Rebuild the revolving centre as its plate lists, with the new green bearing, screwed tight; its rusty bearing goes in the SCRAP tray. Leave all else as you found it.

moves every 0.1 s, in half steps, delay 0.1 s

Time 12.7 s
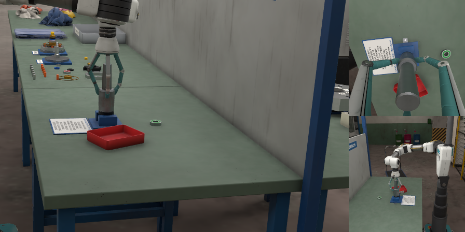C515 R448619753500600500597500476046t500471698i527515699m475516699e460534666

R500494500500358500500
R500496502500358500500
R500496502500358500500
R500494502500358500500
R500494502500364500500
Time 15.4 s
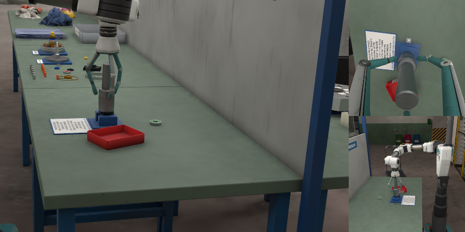C515 R448619753500600500598500478064t500462699i534519699m467519699e460533666

R498498502500646500500
R498498502500644498500
R498498502500644500500
R496498501500644500500
R496498499500646500500
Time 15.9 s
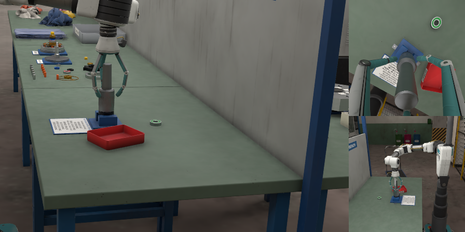C515 R448619753500600500530500405064t500462699i534519699m467519699e459535666

R498498502498646500500
R498498502498644500500
R498498502500644500500
R498498502500644498500
R498498500500646500500e498510498
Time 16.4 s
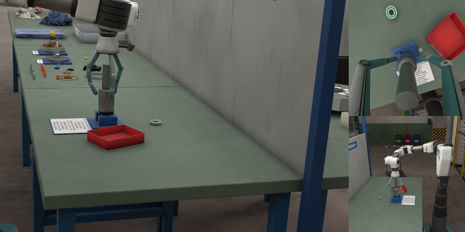C515 R448619753500600500433500426064t500462699i534519699m467519699e459538666

R496498501500646500500
R498498502500646500500
R498498502500644500500
R498498500500644500500
R498498500500644500500
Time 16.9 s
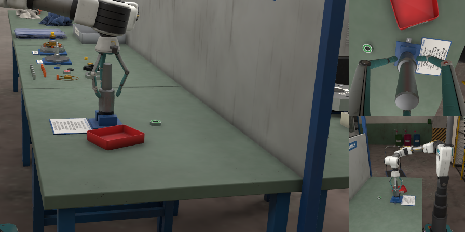C515 R448619753500600500402500520064t500462699i534519699m467519699e458541665

R496498501500644500500
R498498502500646500500
R498498502500620500500
R498498502500576500500
hold
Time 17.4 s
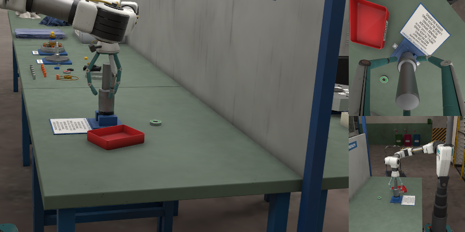C515 R448619753500600500462500592064t500462699i534519699m467519699e457546665

hold
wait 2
Rt500502500i498499500m502499500
R498498502500498500500t500508500i493496500m507496500
R498498502500492500500t500501500i499500500m501500500
R498498502498484500500t500505499i493496499m507496499
